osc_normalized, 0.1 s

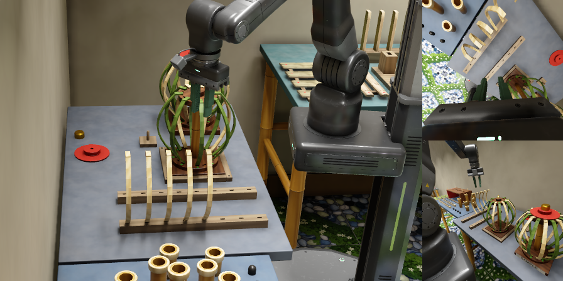R 430 320 1046, 1 -4 -100, 82 -57 3, 24. Base. Camera 410 1807 1742, 0 -89 -46, -100 -2 5

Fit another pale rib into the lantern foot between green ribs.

[-0.040, 0.151, -0.055, -0.001, 0.011, 0.207, 0.56, 0.000, 0.000, 0.000]
